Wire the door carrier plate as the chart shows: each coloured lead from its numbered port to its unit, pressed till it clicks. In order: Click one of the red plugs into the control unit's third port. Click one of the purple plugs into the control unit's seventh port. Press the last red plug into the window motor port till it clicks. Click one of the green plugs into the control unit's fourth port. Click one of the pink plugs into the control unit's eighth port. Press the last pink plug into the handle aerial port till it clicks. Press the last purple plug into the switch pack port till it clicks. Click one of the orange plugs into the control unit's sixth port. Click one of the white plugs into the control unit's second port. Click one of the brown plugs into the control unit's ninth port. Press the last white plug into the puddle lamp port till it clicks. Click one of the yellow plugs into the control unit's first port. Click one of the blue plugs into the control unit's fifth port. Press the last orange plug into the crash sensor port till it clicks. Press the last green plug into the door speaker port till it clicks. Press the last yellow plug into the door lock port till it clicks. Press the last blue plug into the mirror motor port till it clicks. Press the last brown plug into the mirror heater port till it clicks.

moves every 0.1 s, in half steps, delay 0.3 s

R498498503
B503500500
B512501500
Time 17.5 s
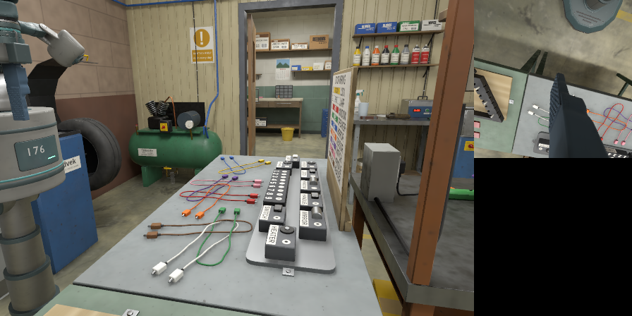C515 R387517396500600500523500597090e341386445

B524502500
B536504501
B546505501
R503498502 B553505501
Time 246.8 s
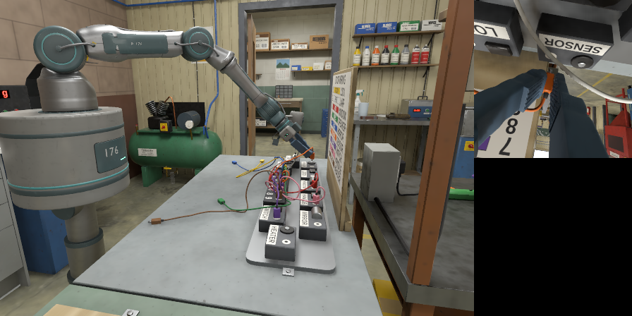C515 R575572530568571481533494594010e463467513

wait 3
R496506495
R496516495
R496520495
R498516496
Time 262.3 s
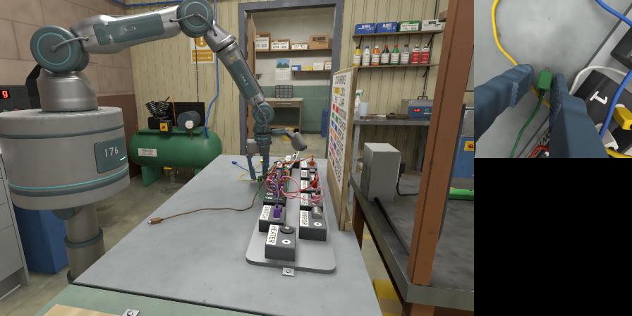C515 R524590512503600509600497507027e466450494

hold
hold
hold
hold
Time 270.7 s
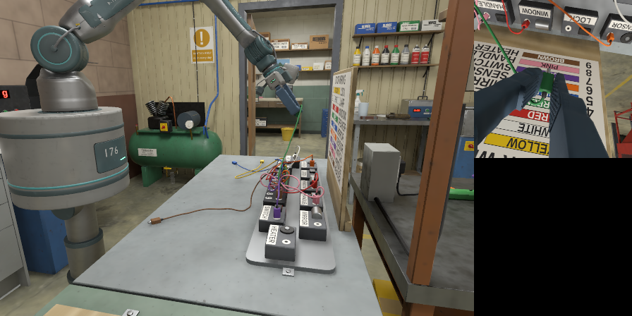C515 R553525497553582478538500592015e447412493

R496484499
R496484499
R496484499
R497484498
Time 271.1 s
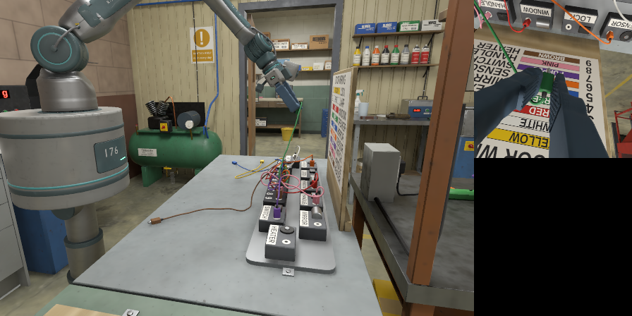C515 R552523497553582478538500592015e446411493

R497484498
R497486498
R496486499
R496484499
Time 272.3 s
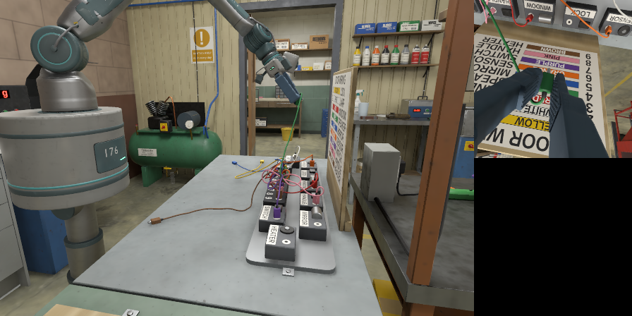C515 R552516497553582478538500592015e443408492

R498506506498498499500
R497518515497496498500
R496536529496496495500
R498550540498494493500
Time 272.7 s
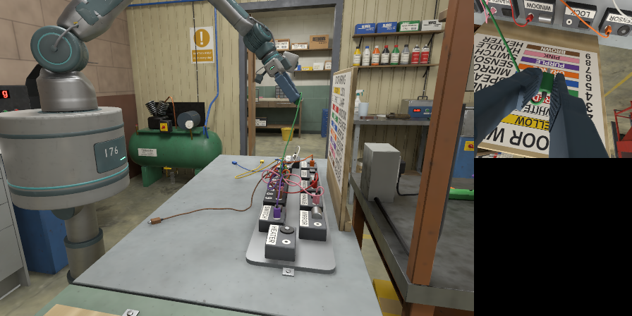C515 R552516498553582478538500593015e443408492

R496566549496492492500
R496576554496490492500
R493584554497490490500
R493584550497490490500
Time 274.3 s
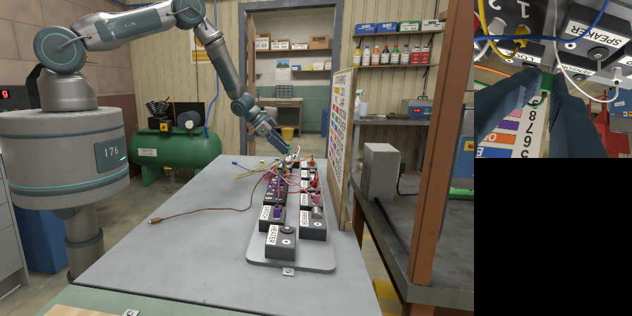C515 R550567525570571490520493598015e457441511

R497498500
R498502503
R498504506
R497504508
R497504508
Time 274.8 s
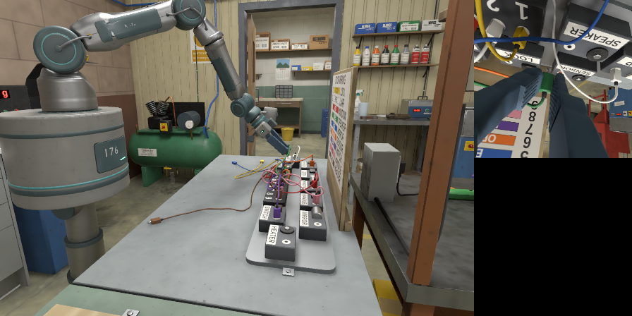C515 R550567526569571490521493598015e457442512

R497504508
R498504506
R497506508
R499506509
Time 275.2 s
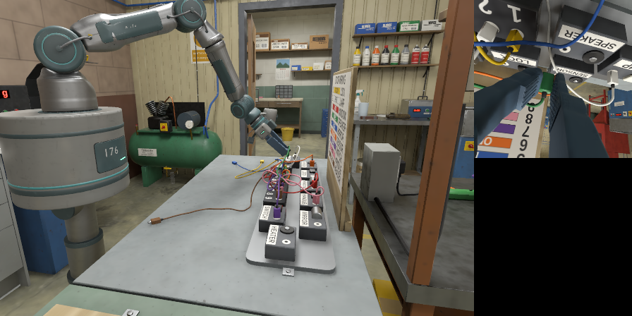C515 R550569528569571490521493598015e457443513

R499504509
R498504506
R498504506
R497504508
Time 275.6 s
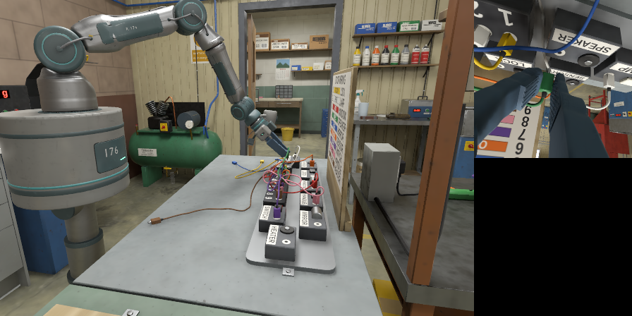C515 R550571530569571490521493598015e457445514

R497504508
R498502506
R498500503
hold
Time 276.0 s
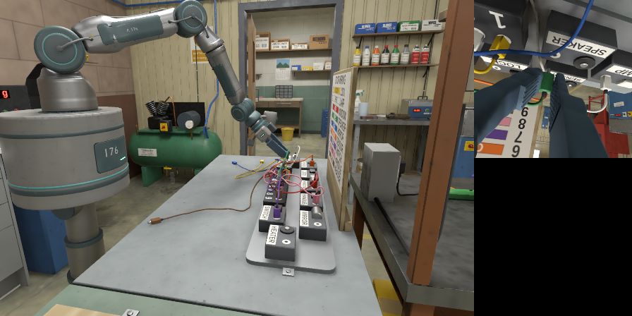C515 R550572531569571490521493598016e458447515

hold
hold
hold
R498504499
R498512499
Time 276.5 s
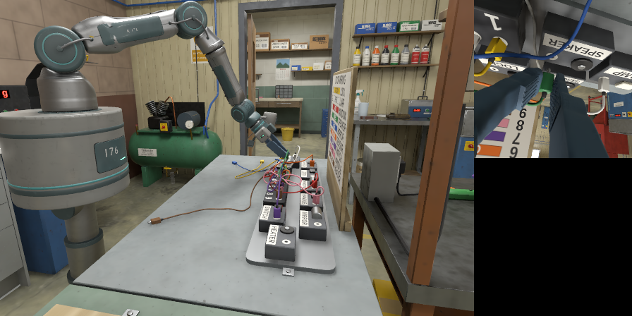C515 R550573532569571490521493598016e457448515

R498518499
R497518500500500500500
R497516500
R497514500
R497516498
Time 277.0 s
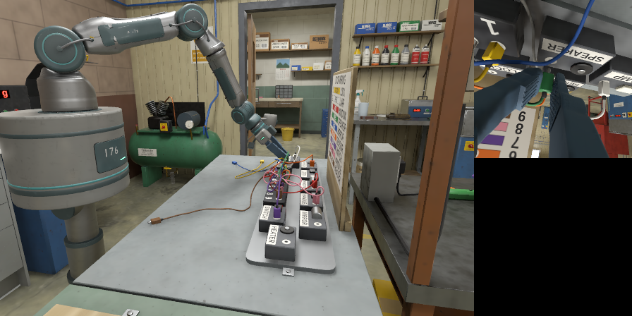C515 R551576532569571490521493598016e458451516

R498518496
R498522496
R498526496500500503500
hold
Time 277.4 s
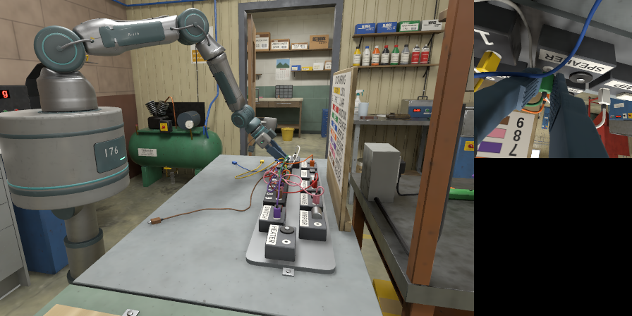C515 R551579532570571490521493598015e459454516

hold
R497504498
R497494498
R497492498
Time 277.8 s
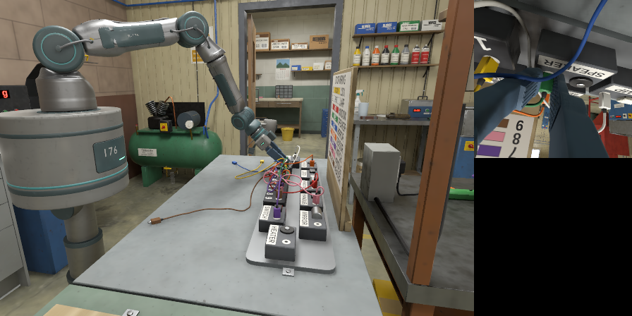C515 R551580532570571490521494598015e459455516

hold
hold
R497492498501500498510
R497492498500500500506
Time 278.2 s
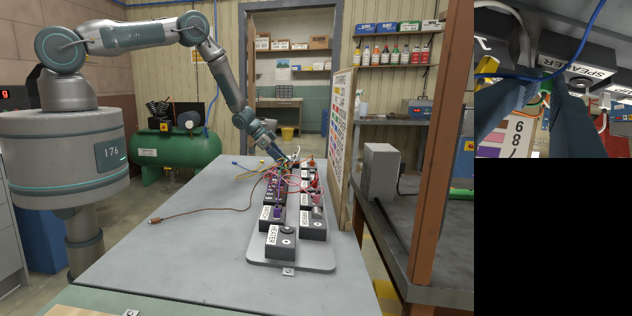C515 R551580532569572490521494598015e459454516

hold
R496494499
R493494500
R490488500
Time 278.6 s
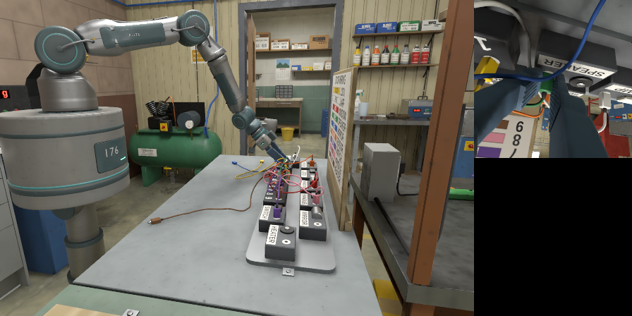C515 R551580532569572490521493598025e459453516

R479476502
R465460504497498500500
R457446508490490503500
R457436511481476506500
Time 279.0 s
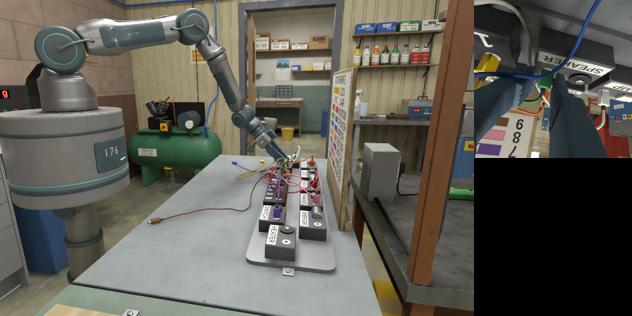C515 R550578532569572490521493598022e458451516

R467436515470460510500
R476438520462446515500
R482442524457434515500
R486446527455428514500
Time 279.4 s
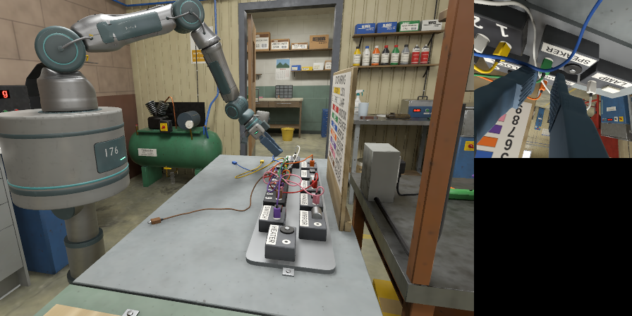C515 R542567535568573492509503600022e453437517

R487454525456426513503
R487466525459424509500
R485480524460424508500
R485490524462424505500
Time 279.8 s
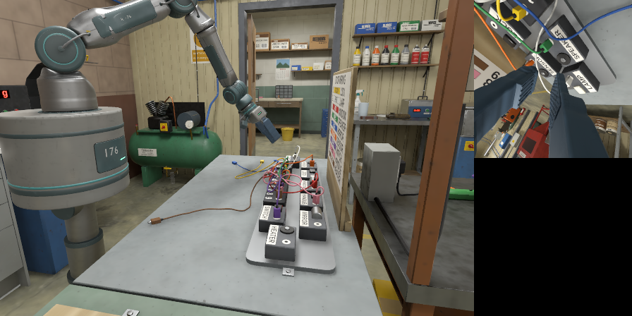C515 R539556540563578499461533586022e448427515

R485496524465426504500
R486498522467428501500
R486496522468428496500
R485498521463426493500
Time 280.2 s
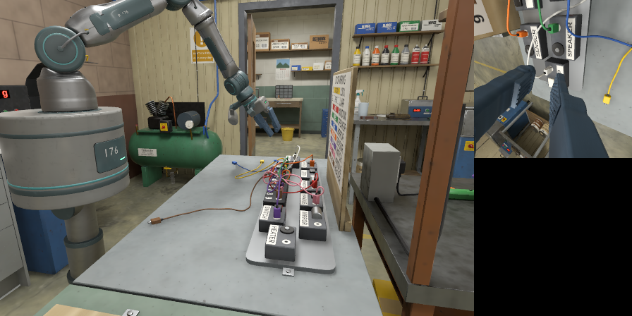C515 R536552546556582509422549540025e448424513

R484498523461422489500
R483500527474416491500
R483502530488414493500
R485504524484416488500
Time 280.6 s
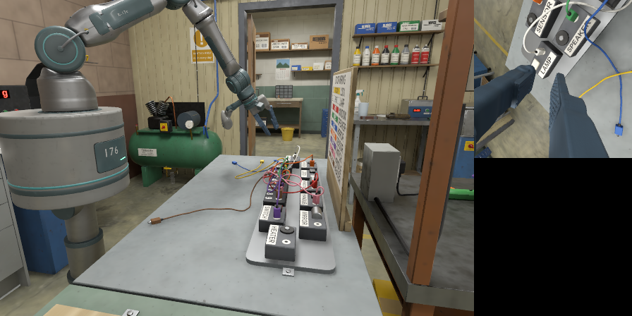C515 R534552551552584516418554482025e447424513

R486506522475420477500
R485506524476428472500
R484504523480434473500
R486504519481432471500
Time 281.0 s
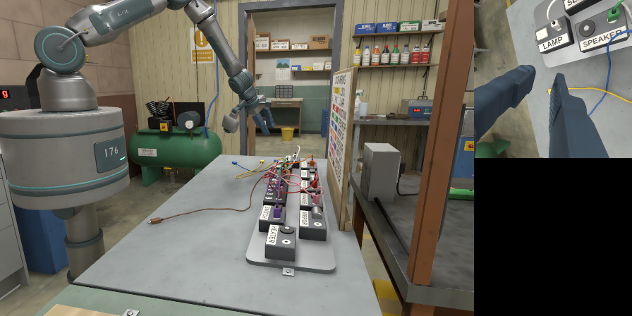C515 R532553557543584533451553431025e449425511

R487504521482428467500
R488510523482426464500
R487520525481426461500
R486534527482426457500
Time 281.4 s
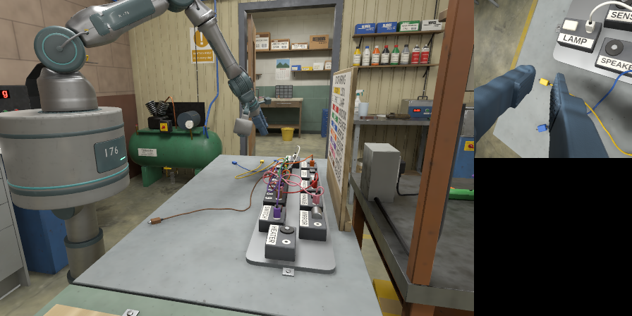C515 R530555563541581542503544410025e451427511

R486546527481428454500
R487554525481430451500
R488558526481434451500
R492558524485444457500
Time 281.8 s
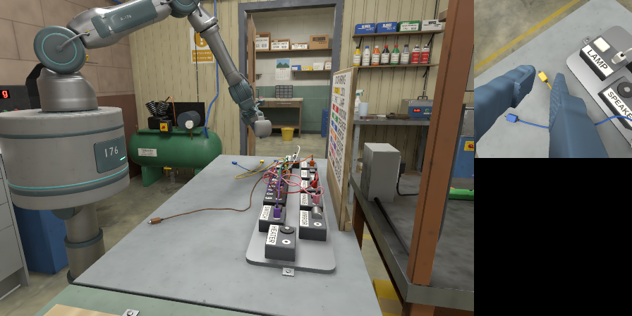C515 R528561569538576552560523423025e454435512

R495556524489458465500
R499548519493474475500
R501534513498488486500
R500518507
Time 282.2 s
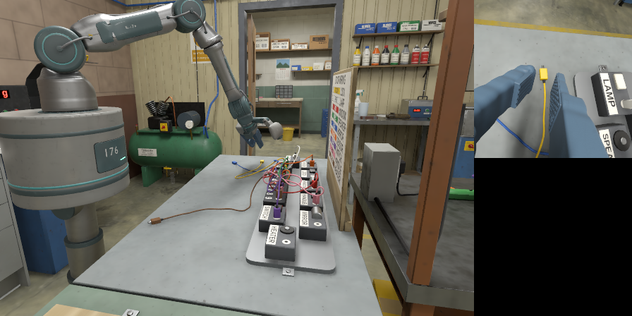C515 R526574574537571560590490457025e458448515

hold
R497498500500500500500
hold
hold
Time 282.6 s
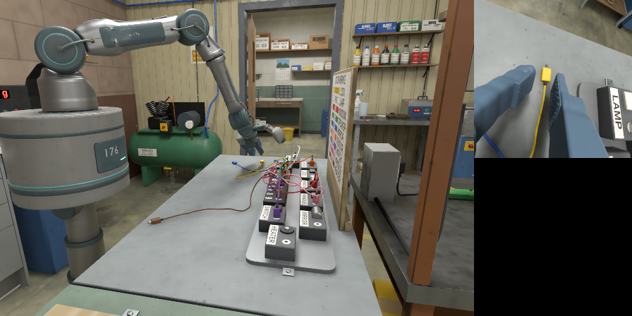C515 R527581577538569561592481465025e459454516

R497496498
R500502503500496500500
R506512512500488500500
R512522521501480498500
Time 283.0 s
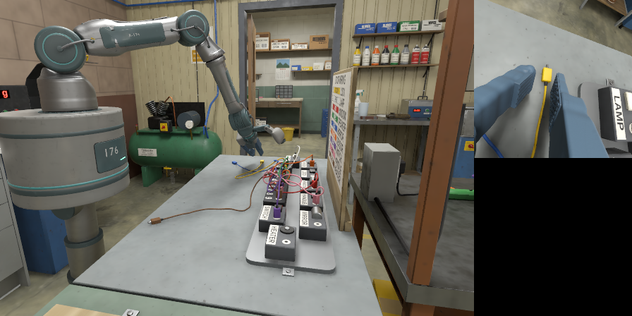C515 R527581577538570561592481465025e459454517

R515526523503478500500
R511526518500482500500
R507522510500490500500
R504514505
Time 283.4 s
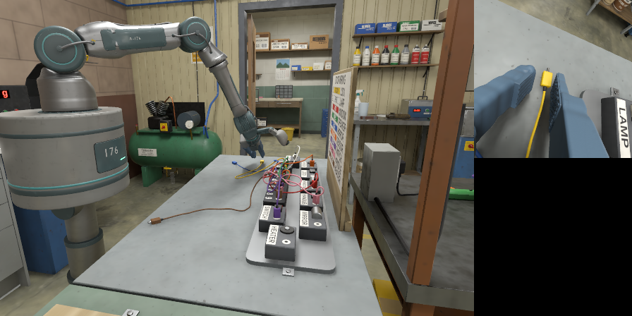C515 R530585581530569566595481477025e461462516

R502508501
R502508501
R500512503
R500508503
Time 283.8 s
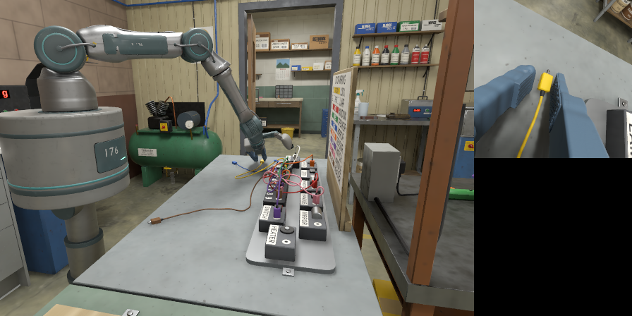C515 R531589583527569567596481481025e462468516

R500504500
R498502499
hold
hold
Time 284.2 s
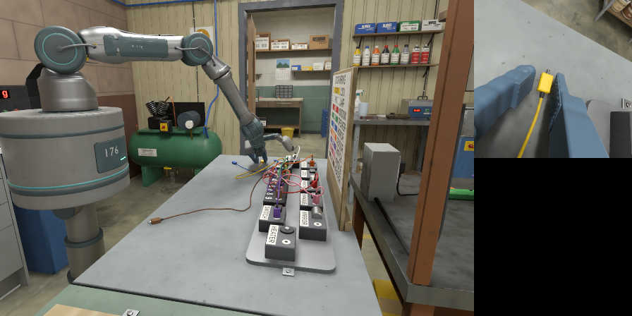C515 R532591584527569567596481481025e462471516

R498500499
hold
hold
R497500498500500497475
hold
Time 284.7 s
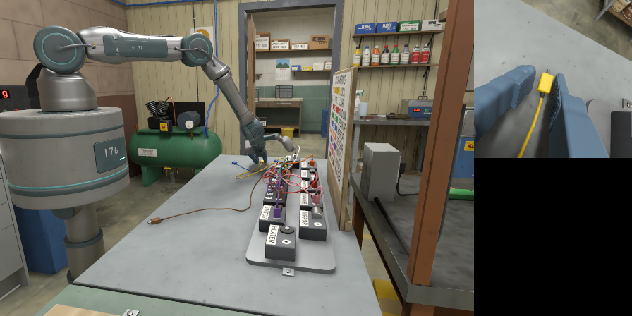C515 R532591584526569567596482481025e462472516

hold
R500500497
R498498499500502500500
hold
R497498498
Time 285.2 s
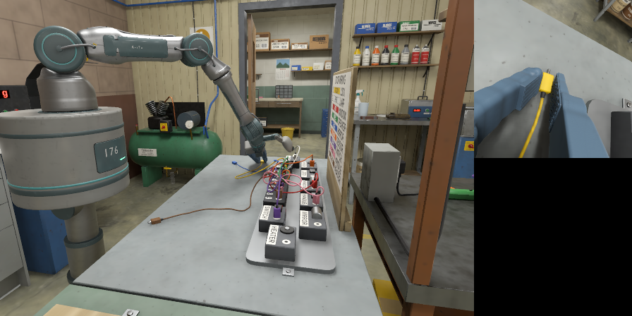C515 R532591584527569567596481481015e462472516

hold
hold
R496488495
R495474489499502502500
